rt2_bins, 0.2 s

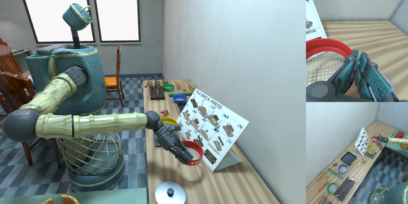R 758 -660 130, 69 -43 -57, -52 -85 1, 5. Camera 633 -1196 689, -4 89 -46, 100 4 -1

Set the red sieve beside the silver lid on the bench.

0 140 97 110 128 129 120 254
